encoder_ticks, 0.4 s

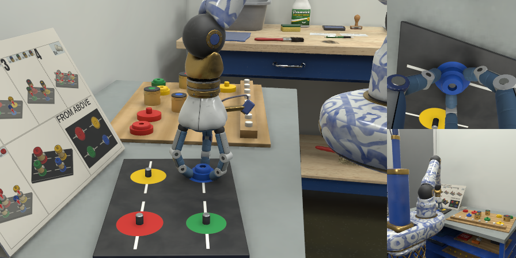R joints -25 41 8 104 -10 36 -50, 455 239 26, 0 -1 -100, 0 100 -1, 36, tips 0 -25 146, 23 14 146, -22 12 146. Torso joints 578. Base. Camera 318 1038 399, 18 -92 -34, -98 -19 0
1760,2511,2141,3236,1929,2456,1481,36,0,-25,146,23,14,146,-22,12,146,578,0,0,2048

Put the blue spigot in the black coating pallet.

1763,2499,2144,3236,1931,2468,1479,39,0,-27,146,24,14,146,-24,13,146,578,0,0,2048
